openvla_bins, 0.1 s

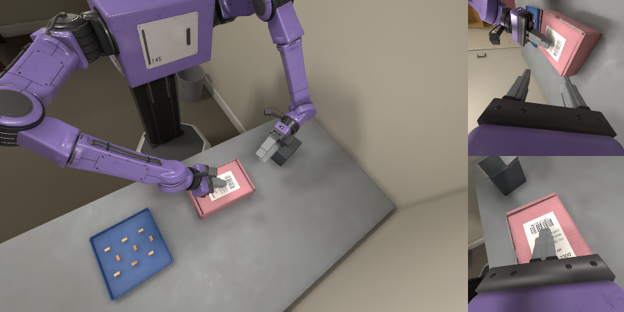R -43 97 740, 63 20 75, 24 87 -43, 0. L 98 1 724, -65 76 2, 30 23 93, 60. Base. Camera 777, 16 -47 -87

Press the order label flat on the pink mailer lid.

132 125 125 128 128 128 0 129 128 128 128 128 128 164 128 128 128
